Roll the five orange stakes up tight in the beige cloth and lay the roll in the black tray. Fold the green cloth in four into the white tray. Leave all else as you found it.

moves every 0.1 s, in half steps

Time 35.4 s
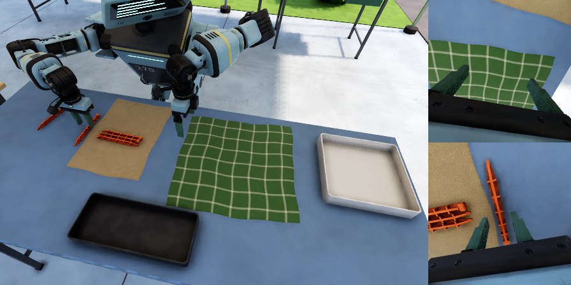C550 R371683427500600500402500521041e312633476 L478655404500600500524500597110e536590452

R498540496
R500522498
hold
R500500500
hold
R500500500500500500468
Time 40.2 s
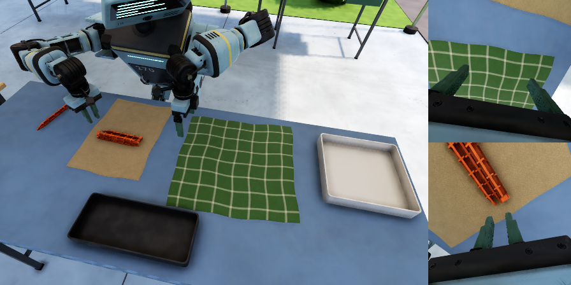C550 R381671424500600499438499422023e322630467 L478655404500600500524500597110e536591453

R392500557502586500500e410496580
R390498559502586500500
R392498557500586500500
R392502557502586500500
R394500555502584500500
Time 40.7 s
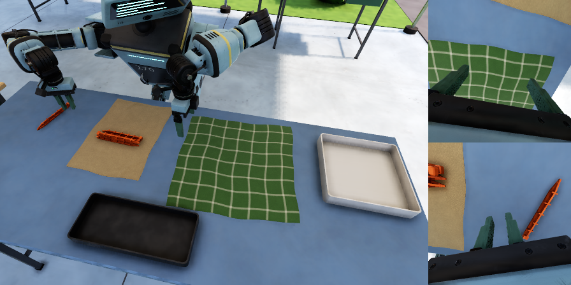C550 R352671439500600500400500490023e300630491 L478655404500600500524500597110e536590452

R400500553502580500500
R415498546500568500500
R435498536500550500500e476502567
R460500521500530500500e487496541
R485500507502512500500
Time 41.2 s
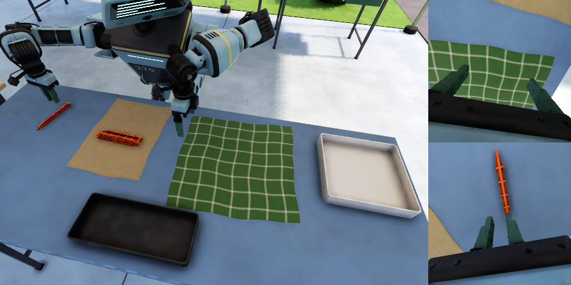C550 R334670449500600500407500537023e291632511 L478655404500600500524500597110e536591452

R498500500
hold
hold
R485524489500500500519
R471548478
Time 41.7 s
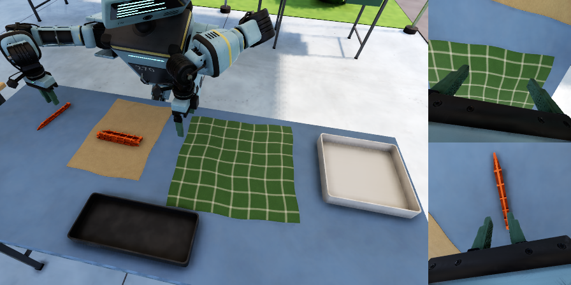C550 R333674447500600500407500537035e291633511 L478655404500600500524500597110e536590452

R471560478
R479560485
R487552491
R494540498
R500522500
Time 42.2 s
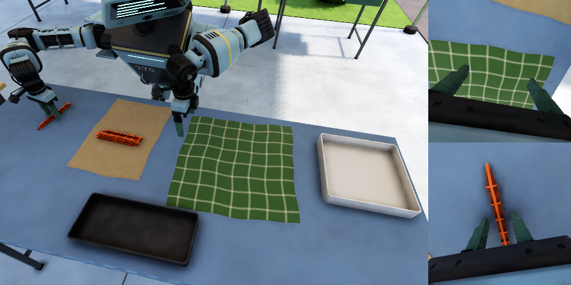C550 R328687445500600501407500537042e291638512 L478655404500600500524500597110e536590452

hold
hold
hold
R500502500500500500468
hold
R500502500
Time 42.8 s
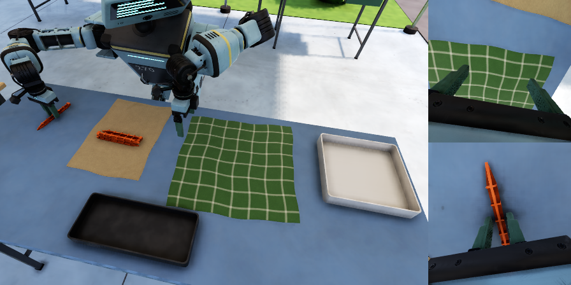C550 R329688445500600500407500537019e291639512 L478655404500600500524500597110e536590452

hold
hold
R502496500
R506474498
R516446493
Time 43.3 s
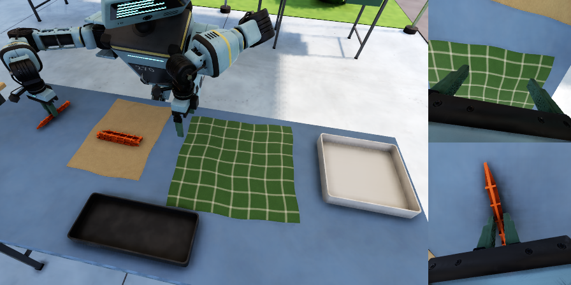C550 R329686444500600500407500537016e291638511 L478655404500600500524500597110e536590452

R543428485e513466461
R570426479500494500500
R586450472500466500500
R594478468500436500500
R604494467500420500500
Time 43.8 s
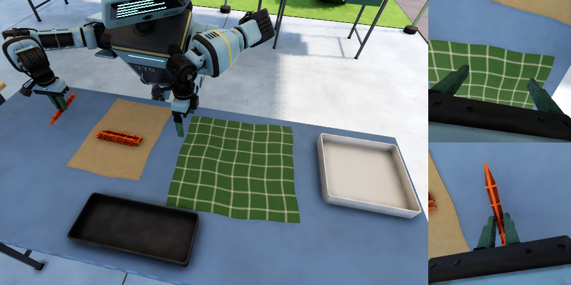C550 R350671437500600500400500506016e298631495 L478655404500600500524500597110e536590452

R615498464500416500500e558486414
R621500462500416500500
R621498462498418500500
R619498460498418498500
R619498462500416498500
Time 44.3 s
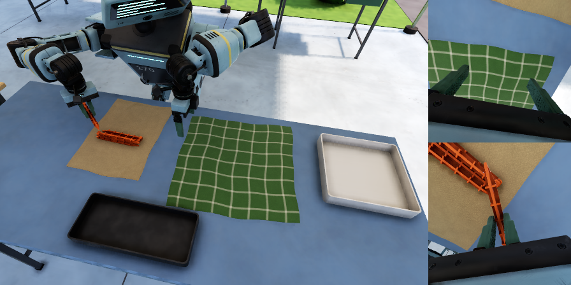C550 R382671427500600500425500433016e317629472 L478655404500600500524500597110e536591452

R621498462500416500500e597492430
R617500462498420500500
R594516468498434500500
R566534478498452498500
R533548488498476498500
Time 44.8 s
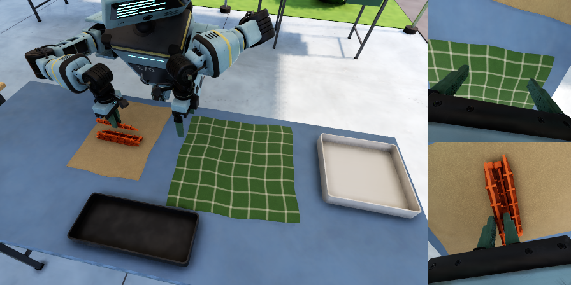C550 R407675419500600500476500403016e340631457 L478655404500600500524500597110e536590452

R510554497
R500544500500500500500
R498530500
R500516500
R500506500
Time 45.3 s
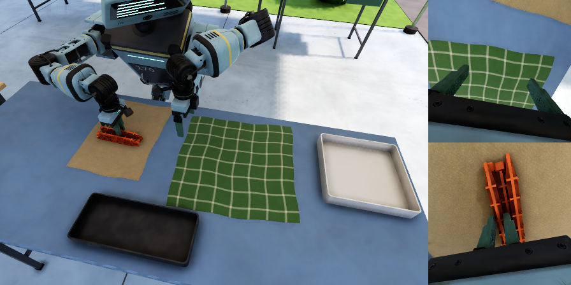C550 R408684419500600500477500403016e341637457 L478655404500600500524500597110e536590452

hold
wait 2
L502498498
L506496498500498502500
L512494497498498502500
L518494495498498504500e513500513
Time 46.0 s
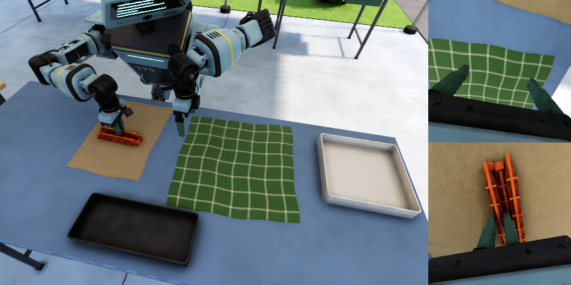C550 R408684419500600500477500403016e341637457 L479654403499600500523500597110e537591453

Re500492500 L523492491498496504500e517498517
L527488492496496506500e521500519
L531486490496494506500e527504522
L537486490495494508500e528506524
L541486491493494510500e532508528
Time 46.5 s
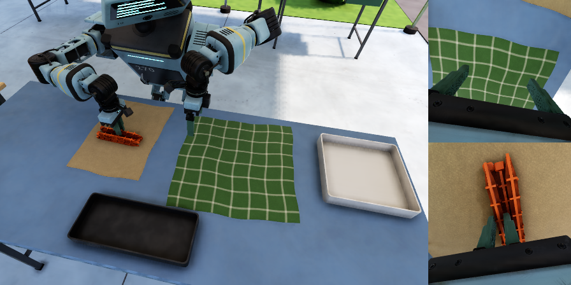C550 R408684419500600500477500403016e341636457 L487651401494600496519505598110e543591458

L543484491493494512500e534510530
L547484491493494512500e536512532
L549486491493492512500e538516533
L551490491493494514500e540522533
L551492493493494516500e540526535
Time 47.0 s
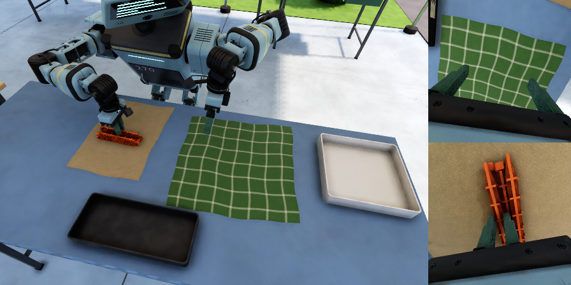C550 R408684419500600500477500403016e341636457 L498648399484598490512512598110e553596467

L551494493493494518500e542532537
L548496495491496519500e540536535
L546500495491496519500e540542533
L540506495491498521500e538550529
L536510494493500522500e534554524
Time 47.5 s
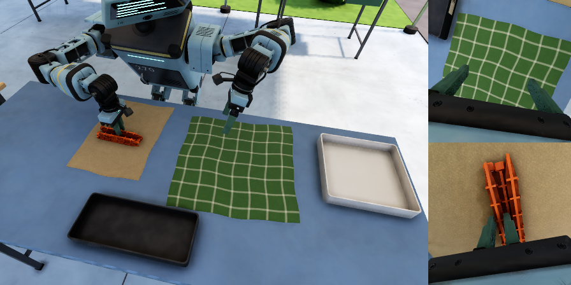C550 R408684419500600500477500403016e341636457 L512648397465592480505523597110e564607477

L530514494492502524500e533560522
L520516493490502523500e529562518
L511520491490504523500e525566514
L503522490490506523500e520570505
L495524490491510521500e514568499
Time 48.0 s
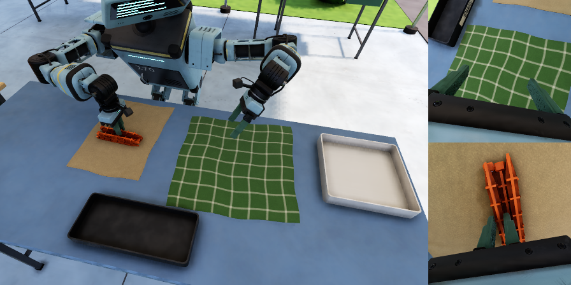C550 R408684419500600500477500403016e341636457 L516652395445579475502532595110e572624480

L487522489491512519500e507564488
L479520489493512518500e503562484
L474520492495512516500e499554480
L472518494497514510500e495548478
Re500496500 L472516498500516506500e492540473
